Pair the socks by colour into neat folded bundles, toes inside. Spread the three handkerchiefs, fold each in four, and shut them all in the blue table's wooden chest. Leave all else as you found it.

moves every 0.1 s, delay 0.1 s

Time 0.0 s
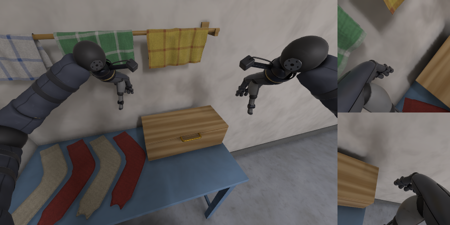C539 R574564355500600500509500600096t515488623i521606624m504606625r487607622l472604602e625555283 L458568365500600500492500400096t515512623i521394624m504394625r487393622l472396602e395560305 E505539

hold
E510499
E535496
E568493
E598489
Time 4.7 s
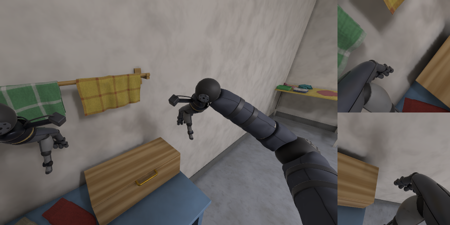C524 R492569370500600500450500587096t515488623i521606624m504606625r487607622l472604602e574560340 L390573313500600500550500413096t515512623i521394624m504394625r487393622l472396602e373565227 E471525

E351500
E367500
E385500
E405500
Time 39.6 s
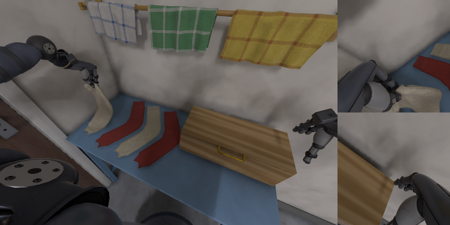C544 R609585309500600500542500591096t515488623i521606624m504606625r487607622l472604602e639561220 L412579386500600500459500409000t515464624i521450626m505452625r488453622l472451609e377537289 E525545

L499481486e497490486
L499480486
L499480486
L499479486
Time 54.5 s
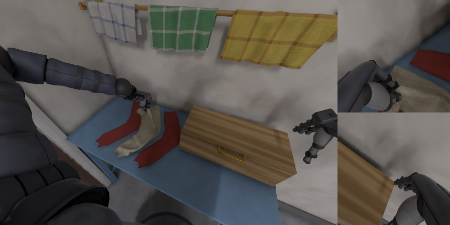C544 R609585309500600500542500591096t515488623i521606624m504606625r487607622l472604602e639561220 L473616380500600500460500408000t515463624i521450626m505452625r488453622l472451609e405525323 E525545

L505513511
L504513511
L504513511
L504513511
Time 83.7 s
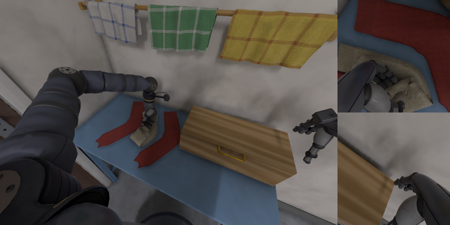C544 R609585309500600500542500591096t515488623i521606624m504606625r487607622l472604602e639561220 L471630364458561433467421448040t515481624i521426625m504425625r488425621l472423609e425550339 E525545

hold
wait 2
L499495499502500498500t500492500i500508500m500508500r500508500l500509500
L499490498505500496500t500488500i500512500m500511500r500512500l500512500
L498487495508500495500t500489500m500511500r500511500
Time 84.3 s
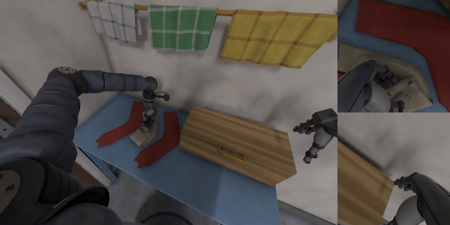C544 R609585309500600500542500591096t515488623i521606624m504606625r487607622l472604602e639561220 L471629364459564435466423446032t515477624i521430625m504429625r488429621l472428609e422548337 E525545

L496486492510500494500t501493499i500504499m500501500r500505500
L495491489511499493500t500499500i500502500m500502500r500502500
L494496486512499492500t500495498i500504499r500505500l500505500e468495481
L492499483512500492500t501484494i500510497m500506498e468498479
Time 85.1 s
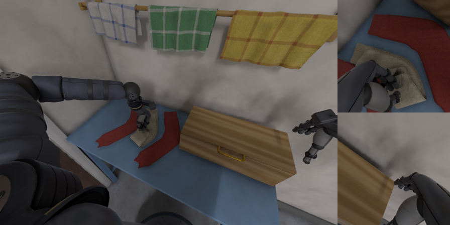C544 R609585309500600500542500591096t515488623i521606624m504606625r487607622l472604602e639561220 L466626353476589461453454425004t516460621i521443624m504439624r488439621l472437609e396547319 E525545

L494511486507500495500t499508503
L495512490505500497500
L497510494504500498500
L499506497
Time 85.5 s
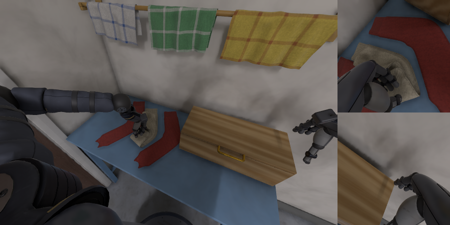C544 R609585309500600500542500591096t515488623i521606624m504606625r487607622l472604602e639561220 L464631347481594470450465421014t515468624i521438625m504438625r488438622l472436609e390549313 E525545

hold
hold
hold
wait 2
L501502502
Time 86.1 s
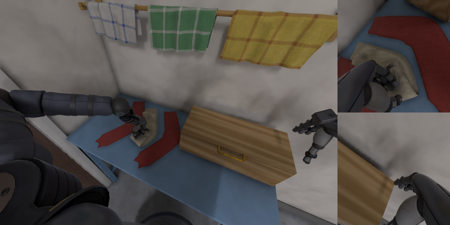C544 R609585309500600500542500591096t515488623i521606624m504606625r487607622l472604602e639561220 L464632347482594471450466420015t515468625i521438625m504438625r488438622l472436609e390550313 E525545

L503503504
L504503507
L505503509
L506501510
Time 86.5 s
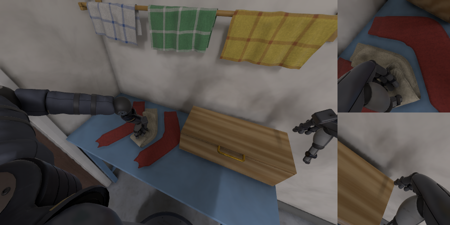C544 R609585309500600500542500591096t515488623i521606624m504606625r487607622l472604602e639561220 L466633350482594471450466420015t515468625i521438625m504438625r488438622l472436609e392550316 E525545

L506500511
L507500511
L506500511
L506500511
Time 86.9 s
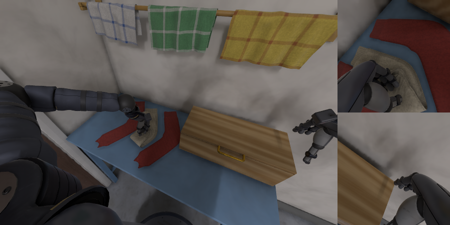C544 R609585309500600500542500591096t515488623i521606624m504606625r487607622l472604602e639561220 L469633355482594471450466420015t515468625i521438625m504438625r488438622l472436609e396549320 E525545

L506500511
L506500511
L506500510
L506500510e508497508
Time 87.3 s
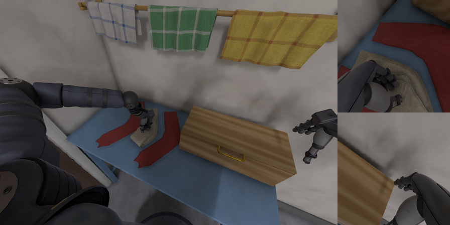C544 R609585309500600500542500591096t515488623i521606624m504606625r487607622l472604602e639561220 L471633360482594471450466421015t515468625i521438625m504438625r488438622l472436609e399549323 E525545

L506499511e511496507
L507500511
L506500511
L507500511500500500500
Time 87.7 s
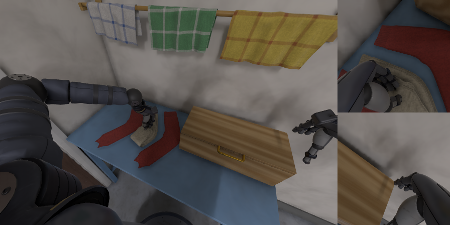C544 R609585309500600500542500591096t515488623i521606624m504606625r487607622l472604602e639561220 L474634364482594471450466421015t515468625i521438625m504438625r488438622l472436609e403548326 E525545

L506500511
L506500511
L505500510
L505500510
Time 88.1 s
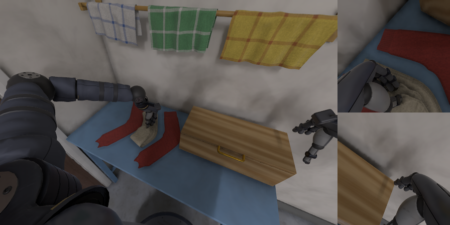C544 R609585309500600500542500591096t515488623i521606624m504606625r487607622l472604602e639561220 L477634370482594471450465421015t515468625i521438625m504438625r488438622l472436609e407549329 E525545

L505499510501499499500
L504496510502499499500
L504494509503498499500
L504492509503498498500
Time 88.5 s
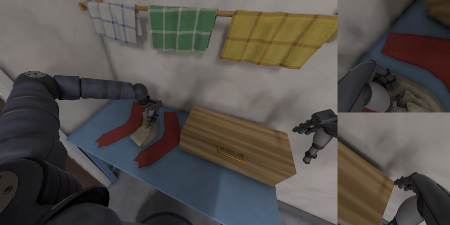C544 R609585309500600500542500591096t515488623i521606624m504606625r487607622l472604602e639561220 L479632374484595473451468419015t515468625i521438625m504438625r488438622l472436609e409549330 E525545

L503491509504497498500
L502492507504497498500
L502495504
L501497502501500499500
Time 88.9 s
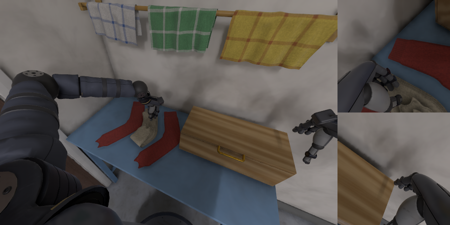C544 R609585309500600500542500591096t515488623i521606624m504606625r487607622l472604602e639561220 L480629377487596477453473416015t515468625i521438625m504438625r488438622l472436609e409548330 E525545

hold
hold
hold
L498499503502499499500t500508500i500492500m500492500r500492500l500492500
L496498507504498498500t500511500i500489500m500490500r500490500l500489500
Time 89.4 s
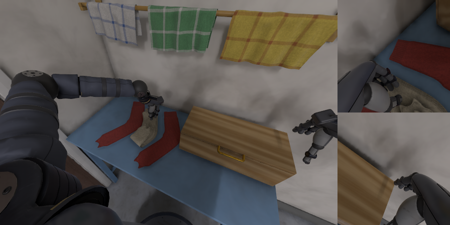C544 R609585309500600500542500591096t515488623i521606624m504606625r487607622l472604602e639561220 L480629378488597478453474416015t515468625i521438625m504438625r488437622l472435609e408548330 E525545

L495498510505497497500m500491500r500491500
L493498512507497496500i500496500
L493498513507497497500
L494498513507497497500e495500496
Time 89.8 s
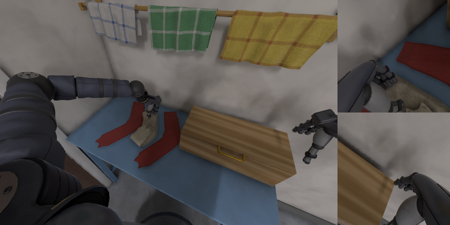C544 R609585309500600500542500591096t515488623i521606624m504606625r487607622l472604602e639561220 L478628383493599486456484412036t515478625i521428625m504428625r488427622l472425609e405549328 E525545

L494499512506498497500e495498496
L495501510506498497500
L495505510505498497500
L496510509504499498500
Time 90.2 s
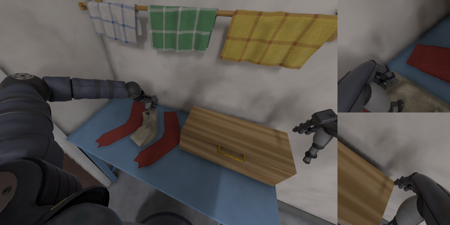C544 R609585309500600500542500591096t515488623i521606624m504606625r487607622l472604602e639561220 L475628388498600495458495409036t515479625i521428625m504427625r488427622l472425609e404549326 E525545

L497510507504499499500
L498508505503499499500
hold
L499501500
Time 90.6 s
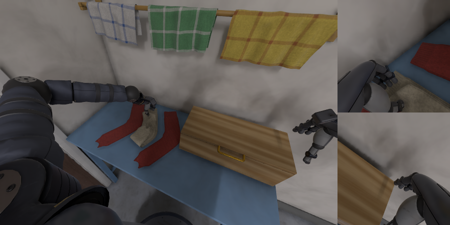C544 R609585309500600500542500591096t515488623i521606624m504606625r487607622l472604602e639561220 L474632391500600500460500408036t515479625i521428625m504427625r488427622l472425609e404551326 E525545

L500500500
hold
hold
L500502499
L500504499
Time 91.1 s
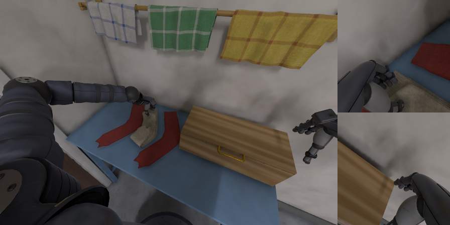C544 R609585309500600500542500591096t515488623i521606624m504606625r487607622l472604602e639561220 L474632391500600500460500408036t515479625i521428625m504427625r488427622l472425609e404551327 E525545

L500505499
L500507498
L500508498
L501507499
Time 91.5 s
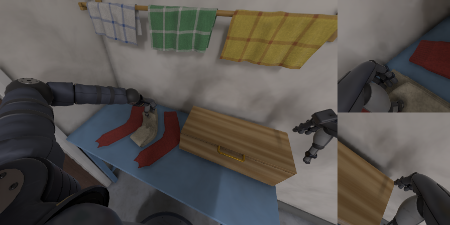C544 R609585309500600500542500591096t515488623i521606624m504606625r487607622l472604602e639561220 L474635391500600500460500409036t515479625i521428625m504427625r488427622l472425609e404552327 E525545

L501506499
L500504499
hold
hold
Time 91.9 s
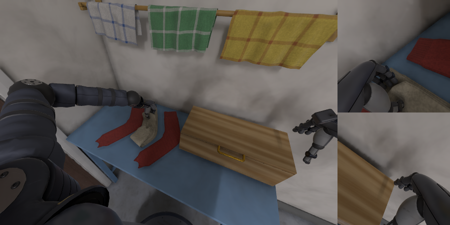C544 R609585309500600500542500591096t515488623i521606624m504606625r487607622l472604602e639561220 L474637390500600500460500409036t515479625i521428625m504427625r488427622l472425609e405553327 E525545

L500500500t500494500i500503500m500504500r500504500l501505500
Lt500493500i500504500r500505500
Li500504500m500505500r500505500l500505500
Lt500495500i500504500m500505500r500505500l500505500
Lt500495500i500504500r500505500l500505500
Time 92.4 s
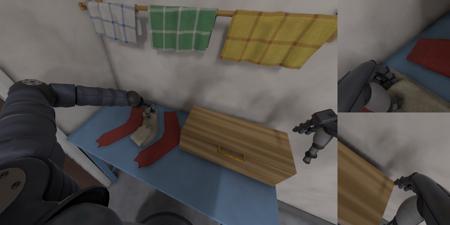C544 R609585309500600500542500591096t515488623i521606624m504606625r487607622l472604602e639561220 L474637390500600500460500409024t515472625i521432625m504433625r488433622l472431609e405553327 E525545

Lt500495500i500504500m500505500r500505500l500505500
Lt500495500i500504500m500505500r500505500l500505500
Lt500495500i500504500m500505500r500505500l500505500
Lt500495500i500504500m500505500r500505500l500505500
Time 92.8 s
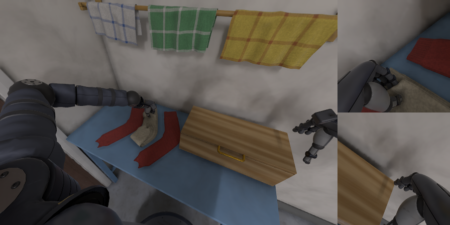C544 R609585309500600500542500591096t515488623i521606624m504606625r487607622l472604602e639561220 L474637390500600500460500409013t515466625i521437625m504439625r488439622l472438609e405553327 E525545

Lt500494499i500504500m500505500r500505500l500505500
Lt500494499i500505500m500505500r500505500l500505500
Lt500495500i500505500m500505500r500505500l500505500
Lt500496500i500505500m500505500r500505500l500505500
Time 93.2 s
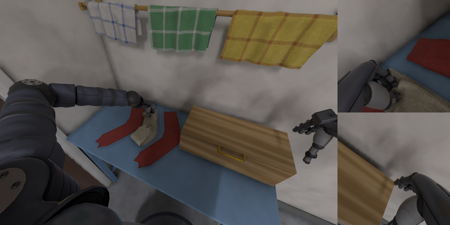C544 R609585309500600500542500591096t515488623i521606624m504606625r487607622l472604602e639561220 L474637390500600500460500409002t515461625i521442626m504445626r488446622l472444609e405553327 E525545

Lt500495500i500505500m500505500r500505500l500505500
Lt500493499i500506499m500506499r500505500l500505500
Lt500492499i500507499m500507499r500505500
Lt500497499i500507499
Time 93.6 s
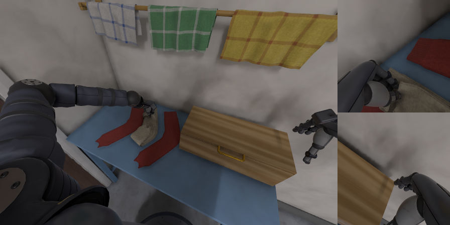C544 R609585309500600500542500591096t515488623i521606624m504606625r487607622l472604602e639561220 L474637390500600500460500409000t515461626i522445626m504448627r488452622l472450609e405553327 E525545

Li500508498l501501500
Lt501487496i499507497m501505497
Lt503471490i498512495m501508496
Lt505459481i497518491m501511493
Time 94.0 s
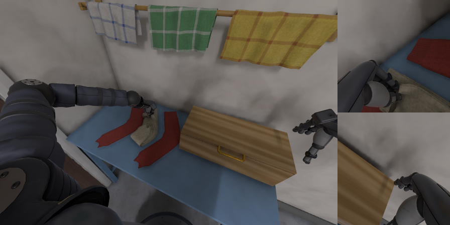C544 R609585309500600500542500591096t515488623i521606624m504606625r487607622l472604602e639561220 L474637390500600500460500409000t515461626i522447626m504449627r488453622l473451609e405553327 E525545

Lt505457478i497522489m501513492
hold
Lm502512493
hold
hold
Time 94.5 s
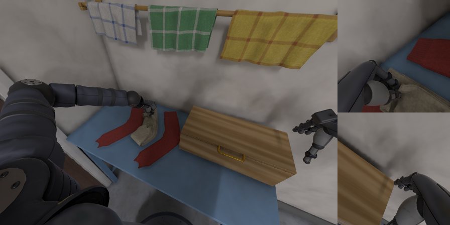C544 R609585309500600500542500591096t515488623i521606624m504606625r487607622l472604602e639561220 L474637390500600500460500409000t516459626i523446626m505450626r488453622l473451609e405553327 E525545

Li496523489
hold
L500499499501501500500
L500497498501500499500
L499494496502499499500
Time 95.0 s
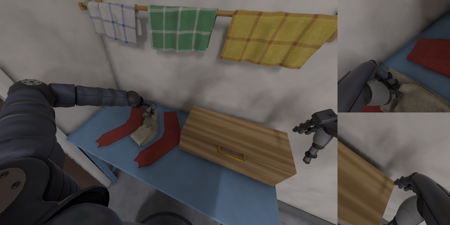C544 R609585309500600500542500591096t515488623i521606624m504606625r487607622l472604602e639561220 L474637390500600501459501409000t516459626i523446626m506449627r488453622l473451609e404553327 E525545

L499491495503499499500
L498490494503499499500
L498490493503499498500
L498491493503498498500
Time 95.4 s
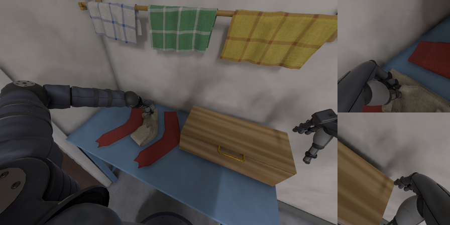C544 R609585309500600500542500591096t515488623i521606624m504606625r487607622l472604602e639561220 L474633388502600505461505408000t516459626i523446626m506449627r488453622l473451609e400553323 E525545

L498491493504497499500
L498492492504497499500
L498492491504497498500
L498492491505496498500
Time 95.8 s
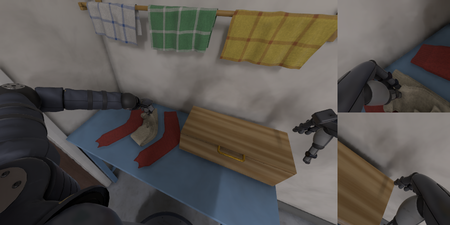C544 R609585309500600500542500591096t515488623i521606624m504606625r487607622l472604602e639561220 L473629385504599511465511407000t516459626i523446626m506449627r488454622l473451609e396553320 E525545

L498493491505495498500
L498494491505496498500
L498495493504497499500
L499497496502498499500
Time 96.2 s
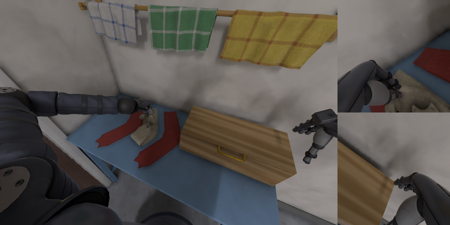C544 R609585309500600500542500591096t515488623i521606624m504606625r487607622l472604602e639561220 L472626382506598518470519406000t516459626i523446626m506449627r488454622l473451609e394554317 E525545

hold
hold
hold
hold
L500500497502499500500
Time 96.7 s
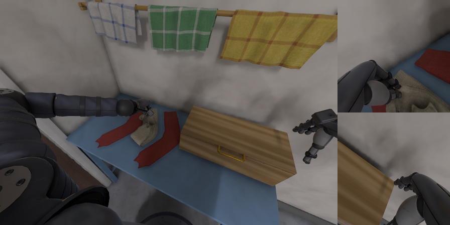C544 R609585309500600500542500591096t515488623i521606624m504606625r487607622l472604602e639561220 L472625381506598520472521406000t516459626i523446626m506449627r488454622l473451609e393554317 E525545

L499500493504497499500
L498500490506496499500
L497500488507496499500
L497501487507496498500
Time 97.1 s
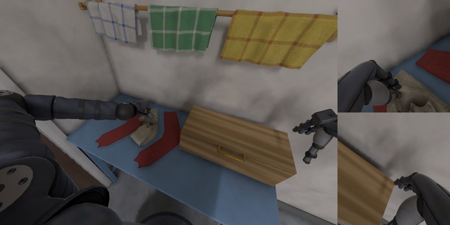C544 R609585309500600500542500591096t515488623i521606624m504606625r487607622l472604602e639561220 L472625378506596527477528407000t516459626i523446626m506449627r488454622l473451609e392555315 E525545

L497501487508496498500
L498501488508496498500
L498501488508496498500
L498502488508496499500
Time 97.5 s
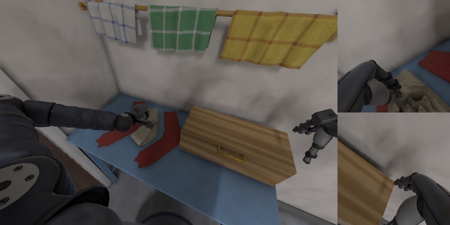C544 R609585309500600500542500591096t515488623i521606624m504606625r487607622l472604602e639561220 L470625373507592539483540410000t516459626i523446626m506449627r488454622l473451609e391558314 E525545

L498504488508496499500e503504504
L498505489508496499500
L498506489509496499500
L498509489509497499500
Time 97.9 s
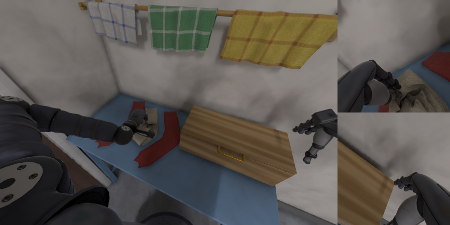C544 R609585309500600500542500591096t515488623i521606624m504606625r487607622l472604602e639561220 L469627368506586551490551415000t517459626i523446626m506449627r488454622l473451609e393561316 E525545

L498509490508497499500
L499507492507497499500
L499506494505498500500
hold
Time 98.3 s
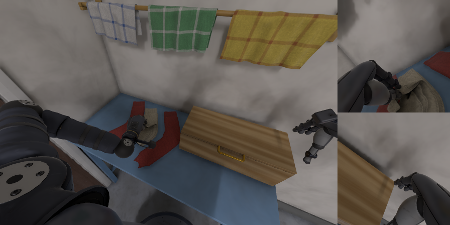C544 R609585309500600500542500591096t515488623i521606624m504606625r487607622l472604602e639561220 L469630364505579561494561421000t517459626i523446626m506449627r488454622l473451609e396566318 E525545

L500501499
hold
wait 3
L500499500
L499498499t503467483i497518492m499510494r499497500l499498500
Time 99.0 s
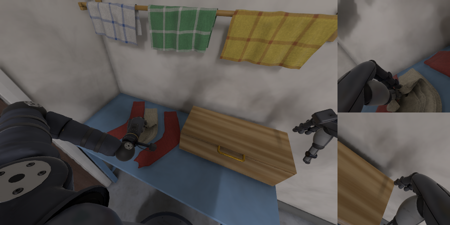C544 R609585309500600500542500591096t515488623i521606624m504606625r487607622l472604602e639561220 L469631364504579561494562421000t517459626i523446626m506449627r488454622l473451609e397566318 E525545

L498497498500499499500t500488494i498502498m498498498r499490500l498490501
L498496497t499509498i499490499m498488500r500486500l498484501
L498495497t499515499i499486500m498485499r500484500l500484500
L498495497499500500500t499517500i499488499m499486499r501489500
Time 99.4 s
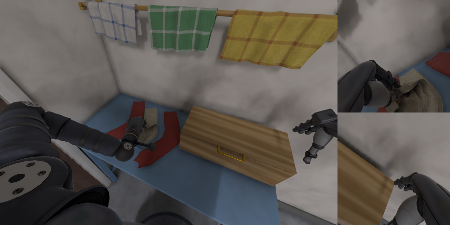C544 R609585309500600500542500591096t515488623i521606624m504606625r487607622l472604602e639561220 L468629363504579561495562421005t516461624i522441626m505442626r487442622l471439610e395565317 E525545

L499496496498500500500t499510500i499494499m500494499r500493500l501494499
L499496496t500502500i500500499
L499497497499500501500i500501500l501499500
L499498498498500501500
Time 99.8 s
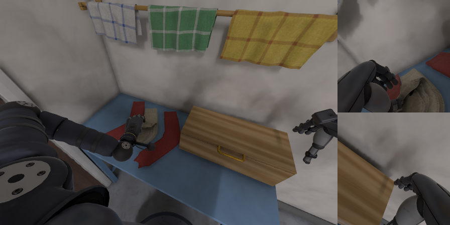C544 R609585309500600500542500591096t515488623i521606624m504606625r487607622l472604602e639561220 L467627361504580560495560420026t515474624i521432625m504433625r487433622l472431609e394564316 E525545

L500499499499500500500
hold
L500500500
hold
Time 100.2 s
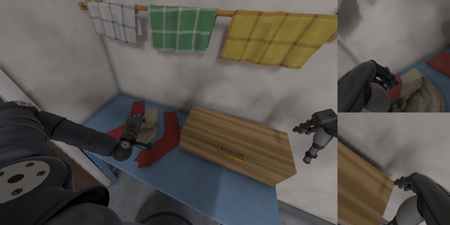C544 R609585309500600500542500591096t515488623i521606624m504606625r487607622l472604602e639561220 L467627361504581559495559419025t515473624i521433625m504433625r487433622l473431609e394564316 E525545

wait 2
L500497501497501500500
L500493501493502501500
L500488502489503501500
L500487503487504501500
